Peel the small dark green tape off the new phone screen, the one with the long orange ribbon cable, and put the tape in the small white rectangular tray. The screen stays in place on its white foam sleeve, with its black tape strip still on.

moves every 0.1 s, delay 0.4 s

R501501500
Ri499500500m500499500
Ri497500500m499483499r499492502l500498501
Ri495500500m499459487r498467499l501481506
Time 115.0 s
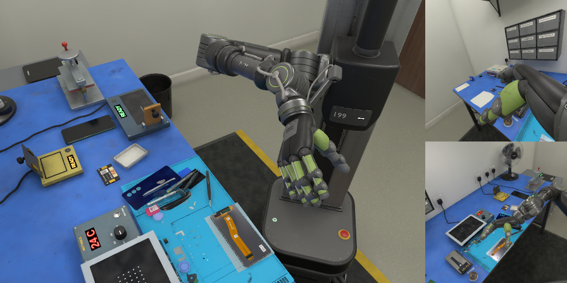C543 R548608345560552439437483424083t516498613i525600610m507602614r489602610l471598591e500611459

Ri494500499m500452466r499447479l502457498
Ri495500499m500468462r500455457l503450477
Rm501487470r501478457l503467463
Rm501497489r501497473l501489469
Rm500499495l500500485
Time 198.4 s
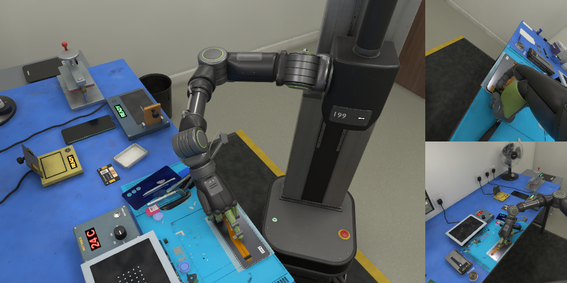C543 R507682381513599510547503412050t519536597i521565597m505640591r488546564l474544558e500630472

Rt500502502
hold
hold
Rt500502502
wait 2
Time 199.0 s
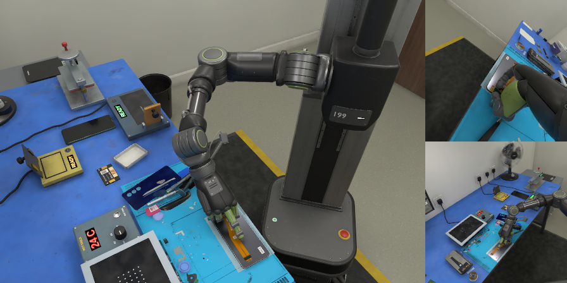C543 R507682381513599510547503412048t519538600i521565597m505640591r488546564l474544558e500630472

R501503499501500500500
hold
hold
hold
R501501500
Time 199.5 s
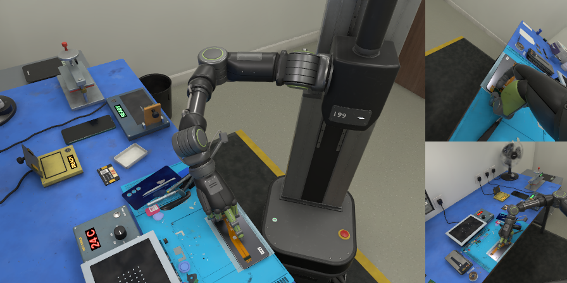C543 R507681381513599510547503412047t518539602i521565597m505640591r488546564l474544558e500630472

R501498500
R500495501
R500491501499500500500
R501483498494500503500
R503477495489501505500
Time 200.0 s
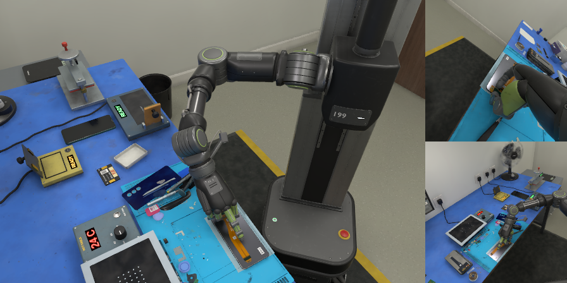C543 R507681381513599511547504412047t519540602i521565597m505640591r488546564l474544558e500629472

R503483496491501504500
hold
hold
hold
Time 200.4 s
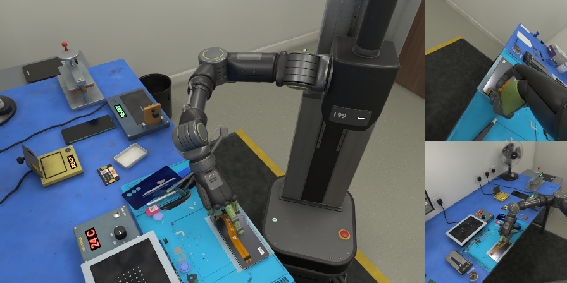C543 R506676380510599506547500412046t519540602i521565597m505640591r488546564l474544558e500631474

hold
hold
hold
R501502500
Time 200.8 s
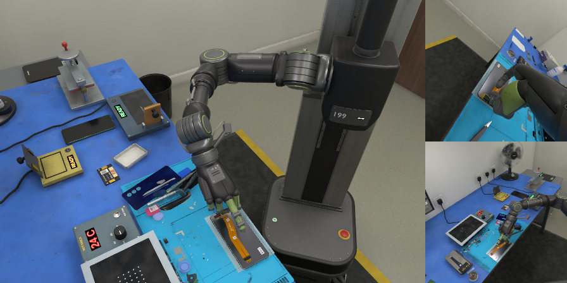C543 R507673380508600500546496411046t519540602i521565597m505640591r488546564l474544558e501633476

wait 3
Rt500500497i501496500m499482514
Rt500494496i500501501m499439517
Rt500489496i499507501m500416490
Rt499486498i498511501m502432467
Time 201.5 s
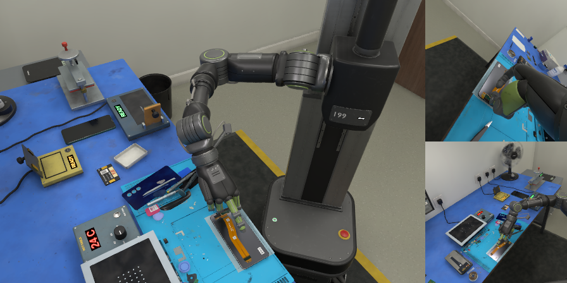C543 R507673380508600500546496411046t519540602i521565597m505640591r488546564l474544558e501633476

Rt500490499
Ri499505500
hold
Rt500499500m500500496
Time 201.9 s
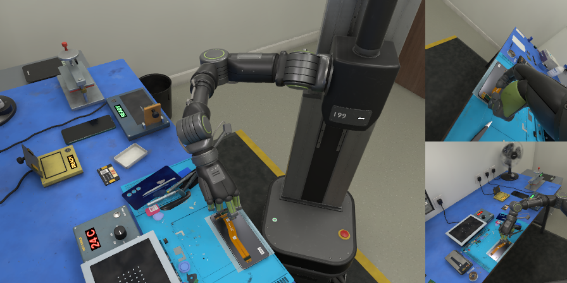C543 R507673380508600500546496411017t519534598i521568598m505567600r488546564l474544558e501633476

hold
hold
Ri504494503m498495500
Rm498499505
Ri504493503m499504509
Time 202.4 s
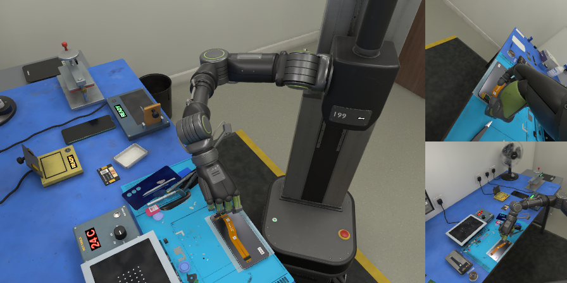C543 R507673380508600500546496411020t519526597i520574598m506550573r488546564l474544558e501633476

Ri503493502m500504509
Ri502493502m501505509
Ri501493501m501506508
Ri499493501m500507508
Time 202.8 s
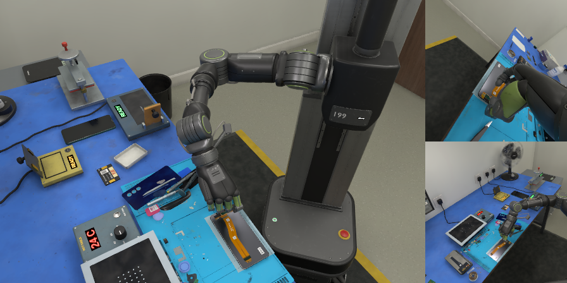C543 R507673380508600500546496411016t519526597i523570601m505548574r488546564l474544558e501633476

Ri499493500m500506507
Ri499493500m500504506
Ri499493500m500503505
Ri499493500m500502505
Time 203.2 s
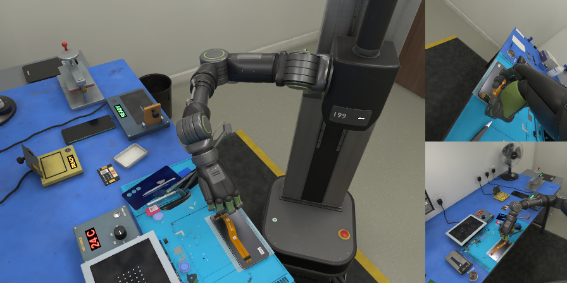C543 R507673380508600500546496411016t519526597i526562603m505555586r488546564l474544558e501633476

Ri499493499m500502504
Ri499493499m500501504
Ri499493499m500502504
Ri499496500m500502504
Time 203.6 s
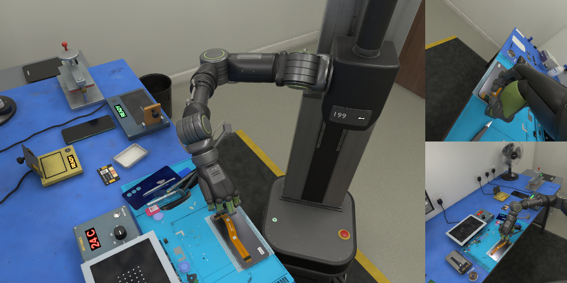C543 R507673380508600500546496411014t519526597i524553604m505560593r488546564l474544558e501633476

Ri500499501m500502504
Ri500502503m501502504
Ri501503503m501502504
Ri500504503m500502504
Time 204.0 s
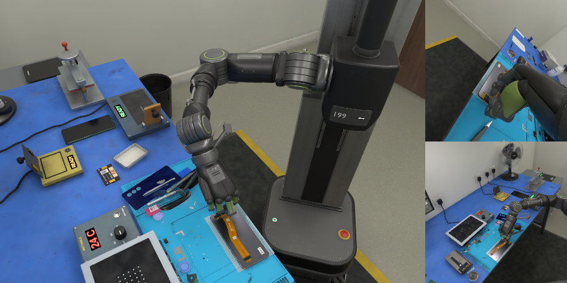C543 R507673380508600500546496411012t519526597i523545603m505563599r488546564l474544558e501633476

Ri501504503m500503504
Rm500503504
Rm500504503
Rm500504503
Rm500504503
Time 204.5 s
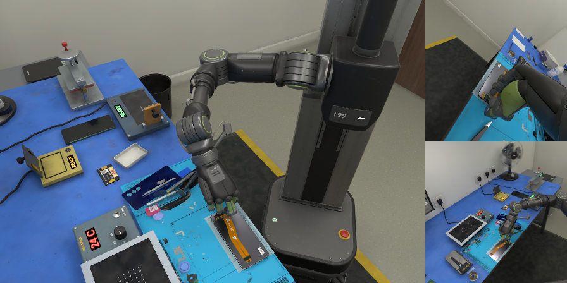C543 R507673380508600500546496411014t519526597i523547606m506566605r488546564l474544558e501633476

Rm500503503
Rm500503503
Rm500504503
hold
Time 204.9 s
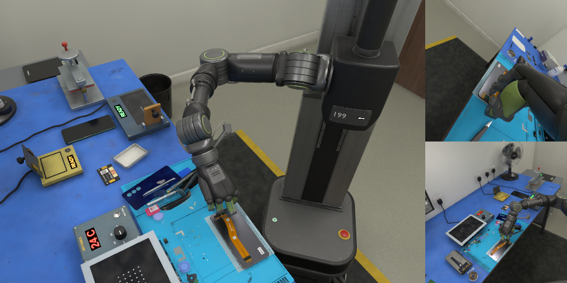C543 R507673380508600500546496411018t519526597i524551609m506570609r488546564l474544558e501633476

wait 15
R501502500498500502500
R501504500495500503500
R501506500492500504500
R500508500491501505500
R501509500491501505500
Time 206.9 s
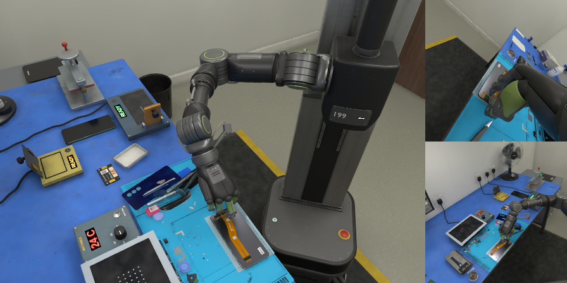C543 R507673380508600500546496411021t519526597i524551609m506577614r488546564l474544558e501633476

R501508500491501504500
R501506500493500504500
R500505500495500503500
hold
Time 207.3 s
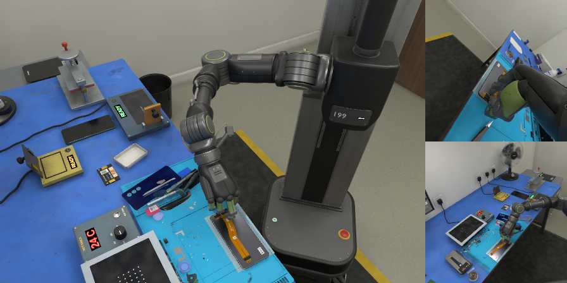C543 R507675379502600491546491412021t519526597i524551609m506577614r488546564l474544558e503636480

hold
hold
R501502499
R502503498
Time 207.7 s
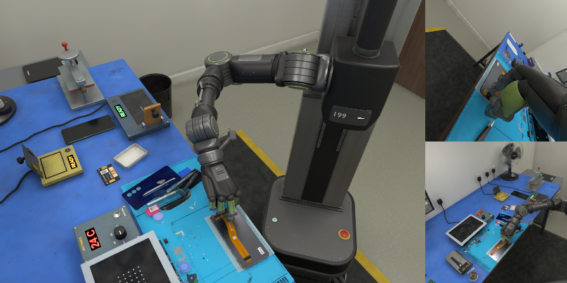C543 R507677379497598481546485413021t519526597i524551609m506577614r488546564l474544558e506640484

hold
R501503500
hold
hold
Ri499501500
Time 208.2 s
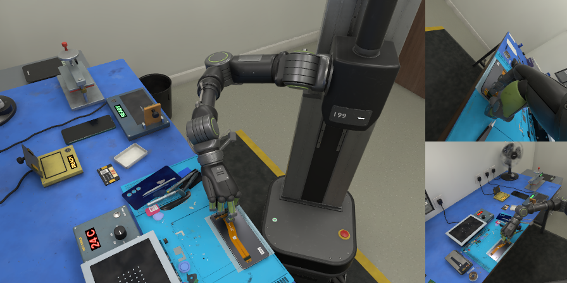C543 R507678379497598480546484413021t519526597i524551609m506577614r488546564l474544558e506640484

hold
Ri499501499
R501501499m501501500
R501500499
R501500499499500500500i501500501
R501500499498500500500
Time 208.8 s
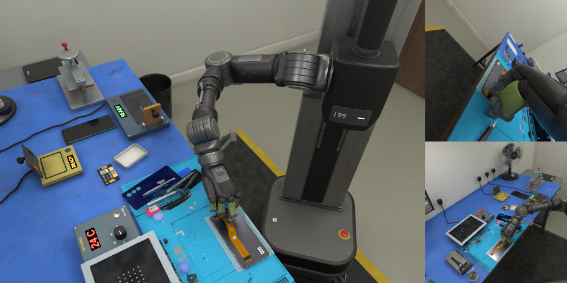C543 R507678379497598480546484413021t519526597i523551608m506577614r488546564l474544558e506640484

R501501499498500499500
R501502499
Rm499500500
hold
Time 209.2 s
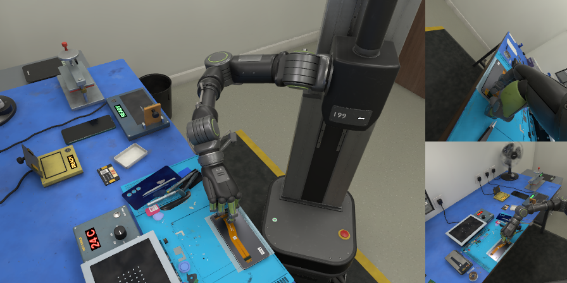C543 R507678379497598480546484413022t519526597i523552608m507577614r488546564l474544558e506640484

hold
R500502500502500502500i499500500
R501502500504500503500
R501503500504501502500i499499500
R501503499503501501500
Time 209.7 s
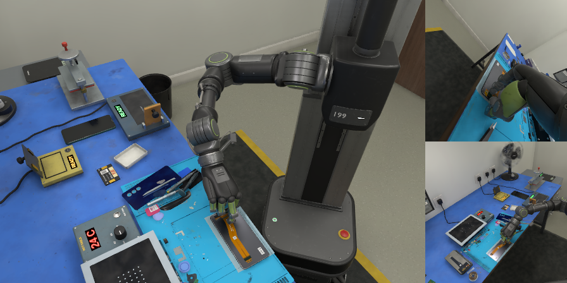C543 R507678378498598478546482413022t519526597i524551609m506577614r488546564l474544558e506640485

R500504500502500501500i501500500m501499500
R500504500
Ri502502500m501499501
hold
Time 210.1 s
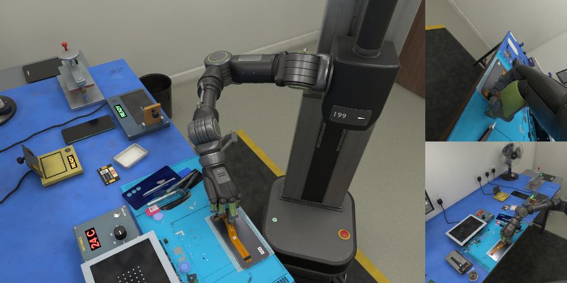C543 R507678378495598482546486412022t519526597i523551608m506577614r488546564l474544558e505639484

hold
Ri499500500m499501501
hold
Ri499499500m498502500
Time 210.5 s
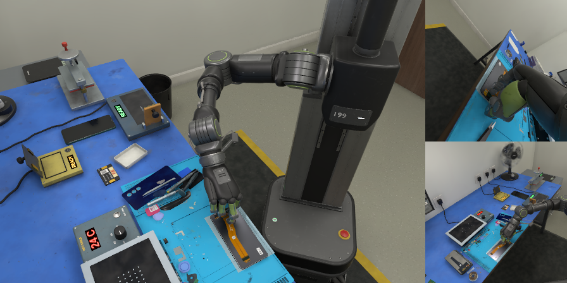C543 R507678378494598483546487412021t519526597i524551608m507577614r488546564l474544558e505638483

Rm498502500
Rm499502499
Rm501500499
Rm503499499
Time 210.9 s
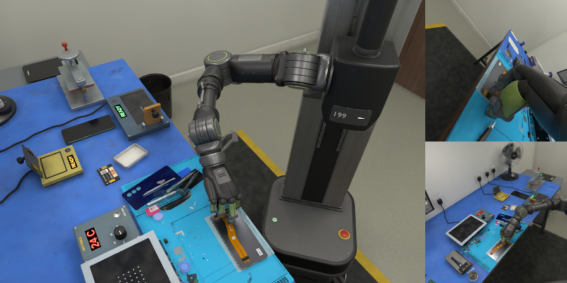C543 R507678378494598483546487412022t519526597i524552608m506577615r488546564l474544558e505638483

Rm504497499
Rm502502500
Rm499505500
Rm495508501
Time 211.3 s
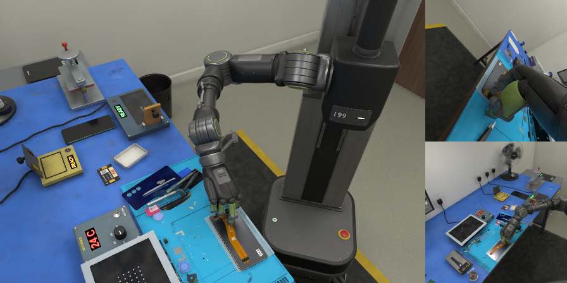C543 R507678378494598483546487412022t519526597i524551608m505579614r488546564l474544558e505638483

Ri501501501m494508501
Rm497501500
Ri501502501m501497500
Rm502496500
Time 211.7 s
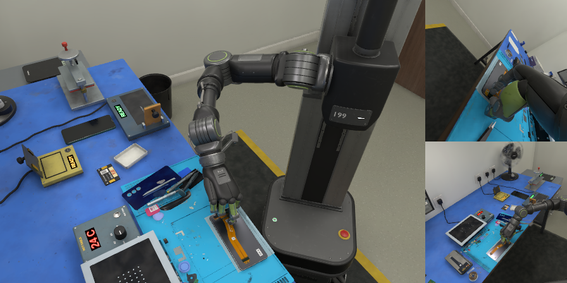C543 R507678378494598483546487412023t519526597i524550608m507581613r488546564l474544558e505638483

Ri500504501m502497500
Ri499505501
Rm501497499
Ri499504501m501497499
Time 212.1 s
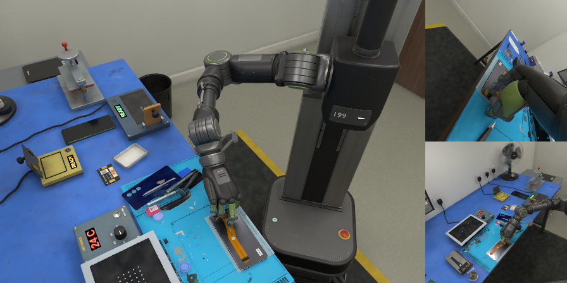C543 R507678378494598483546487412024t519526597i524550609m504583614r488546564l474544558e505638483

Ri499502501m501496499
Ri500499500m500499500
Ri501497500m500501501
Ri501494499m499502501
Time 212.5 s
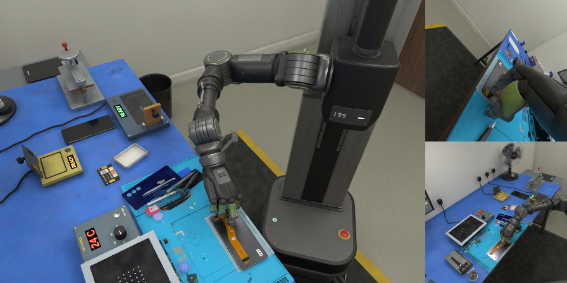C543 R507678378494598483546488412024t519526597i523553609m506580614r488546564l474544558e505638483

R501503500502500500500i500494498
R501503500503500501500i500495498m499502500
R501502500503500502500i501502501m499503500
R501502500503500502500i501504501m500503500
R500502500503500501500i500505501
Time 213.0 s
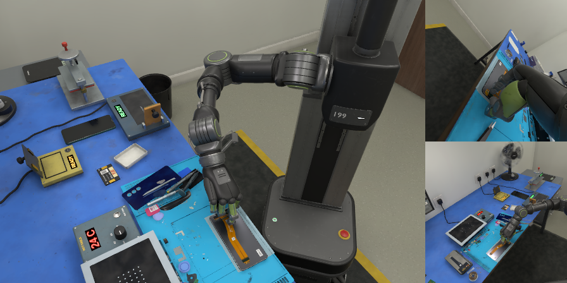C543 R507678378494598483546487412023t519526597i524551609m506579614r488546564l474544558e505638483

Rm501501501
Ri500501500m502498501
R501502500m502496501
Ri500499500m501494500
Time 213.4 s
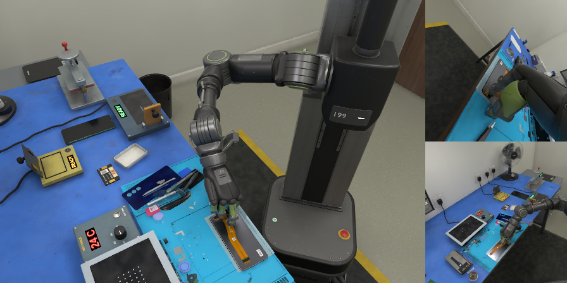C543 R507678379493599486546491412023t519526597i524549609m505582614r488546564l474544558e504637482

Rm500494500
Rm499495499
Rm498498499
R501503500502500501500m497503499
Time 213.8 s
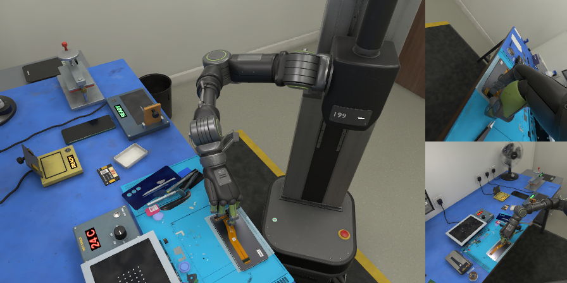C543 R507678378492599487546492412024t519526597i524551609m506582614r488546564l474544558e504637481

R501502499503500502500m497508499
R501501499504500503500m498512500
R500500499505500503500m501513501
Rm504509501
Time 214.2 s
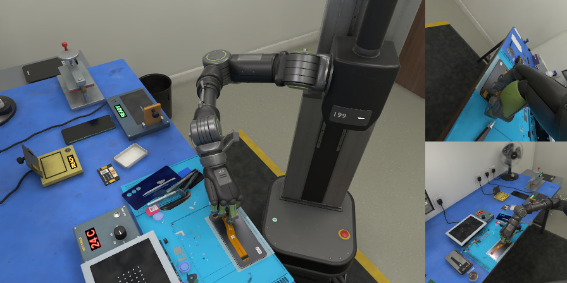C543 R507678378492599488546492412021t519526597i524551609m506576613r488546564l474544558e504637481

R501501499m506501502
R501502500501500500500m506492502
Rm504490502
R501503500m501491501
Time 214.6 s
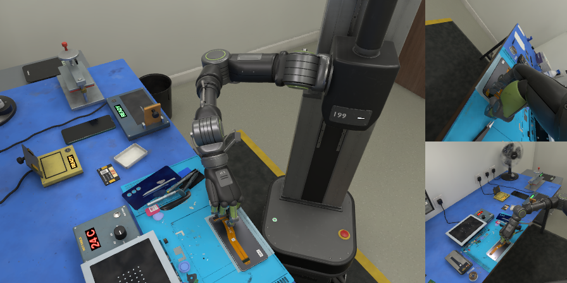C543 R507678378489599493546498411026t519526597i524551609m503586613r488546564l474544558e503635479

hold
hold
hold
R501500500
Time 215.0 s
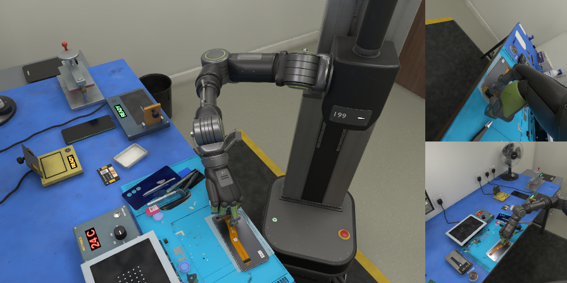C543 R507677378489599494546499411025t519526597i524551609m510584615r488546564l474544558e502634479

R501498500
R501498500
hold
hold
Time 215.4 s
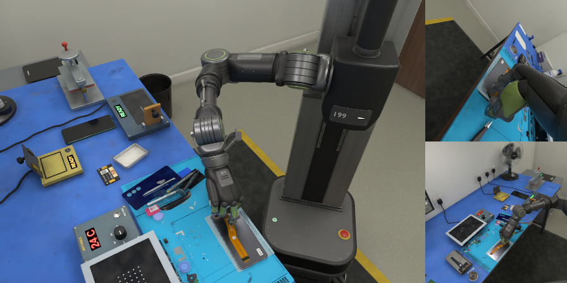C543 R507677378489599494546500411022t519526597i524551609m509578615r488546564l474544558e502634479

hold
R500496500500500498500
R499492501500500496500
R498489502500500494500
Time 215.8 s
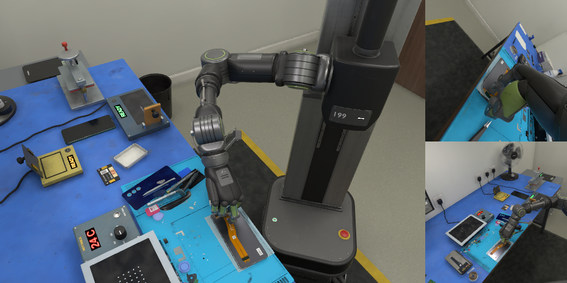C543 R507676378489599494546500411023t519526597i524551609m509579615r488546564l474544558e502634479

R498489503500501493500
R498490502500501494500
R499493502500501496500
R500496501500500498500
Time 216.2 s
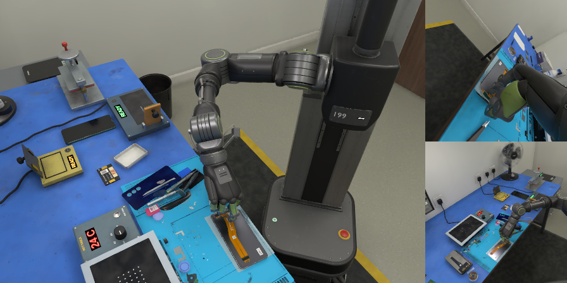C543 R507674379493600494546498411023t519526597i524551609m509579615r488546564l474544558e502634479

hold
hold
hold
R500501500503507497500
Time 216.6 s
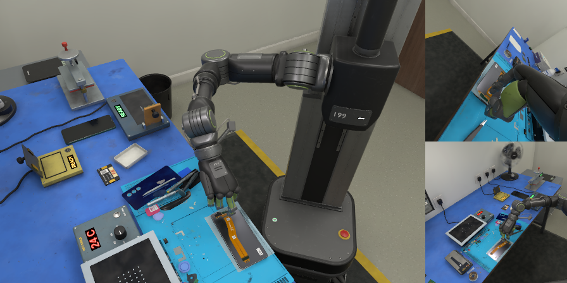C543 R506670380500600494545495411023t519526597i524551609m509579615r488546564l474544558e502635479

R500501500505515495500
R500501501505519494500
R500501501505519494500
R500501501505518494500
R500501501505518494500
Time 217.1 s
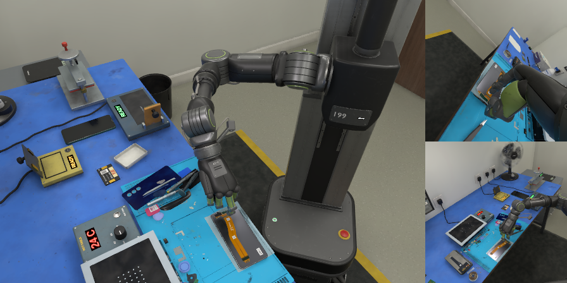C543 R506670380502600495542495410023t519526597i524551609m509579615r488546564l474544558e502635479

R500501501505519494500
R500501501505519494500
R500501501506519494500
R500501501506518494500
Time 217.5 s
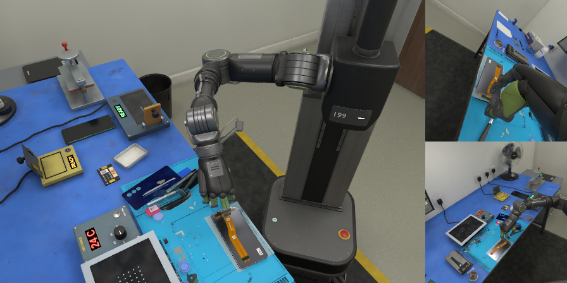C543 R506670380510599501517499401023t519526597i524551609m509579615r488546564l474544558e503635480

R500500501505518494500
R501500501505518494500
R501501501505518494500
R501501501505518494500
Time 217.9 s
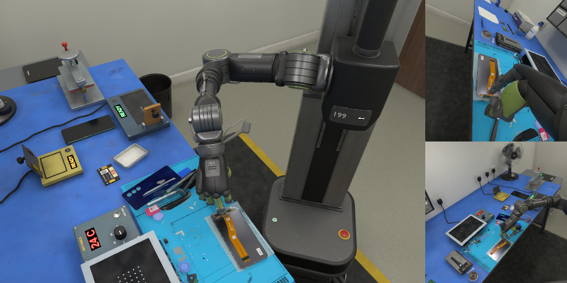C543 R506670381520598504491506401023t519526597i524551609m509579615r488546564l474544558e503635481

R501500501505519494500
R501500501506519494500
R501501501506518494500
R501501501505518494500
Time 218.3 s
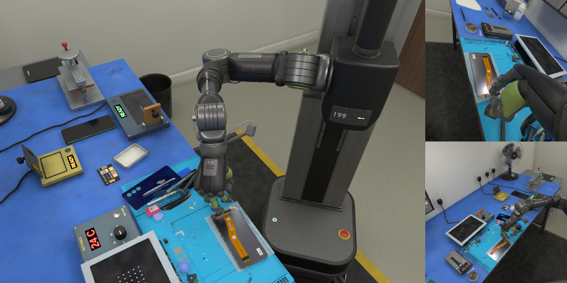C543 R506670381530595505467515407023t519526597i524551609m509579615r488546564l474544558e503635481

R501501502505518494500
R501500501505518494500
R502500501506518494500
R502501501505517495500
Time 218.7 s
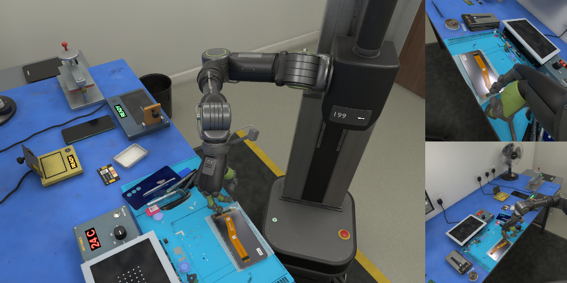C543 R506670382539592503446525420023t519526597i524551609m509579615r488546564l474544558e503634480

R501501501503511497500
hold
R501500500501501500500
hold
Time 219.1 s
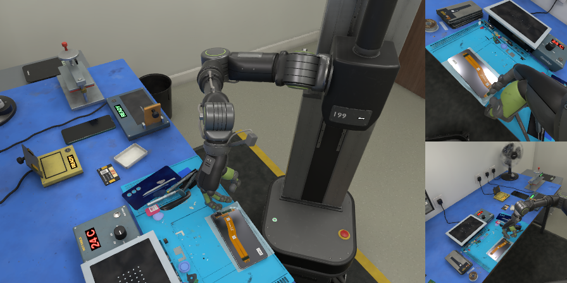C543 R507669382547588498430536438023t519526597i524551609m509579615r488546564l474544558e502632478

R501501499500500500500
R502502501
R505505503
R506507505
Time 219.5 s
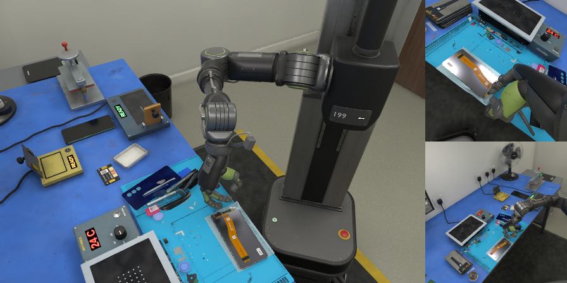C543 R507669383549587495425540447023t519526597i524551609m509579615r488546564l474544558e502632478

R505508504
R503508504
R502507503
R501505503
